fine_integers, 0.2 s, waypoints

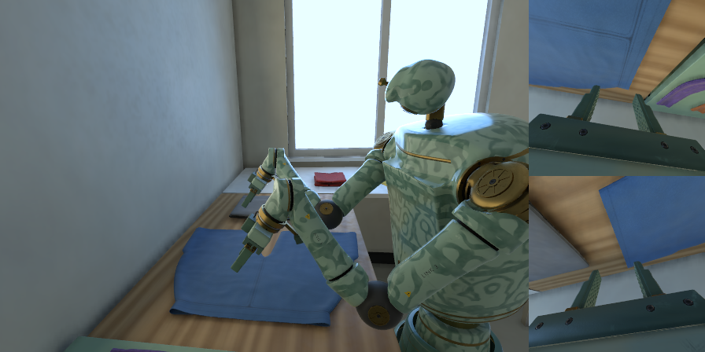R 599 -371 908, 56 -14 -82, 25 97 1, 55. L 595 67 916, 57 -13 -81, 23 97 1, 55. Base. Camera 525 715 1298, 0 -97 -26, -100 1 -5
59904,-37090,90784,3182,25114,-914,5501,59494,6733,91584,2955,24997,-849,5493,0,0,0

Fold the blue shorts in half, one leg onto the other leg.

59881,-37078,90788,3181,25107,-913,5501,59481,6751,91572,2954,24994,-847,5493,1680,-1581,260
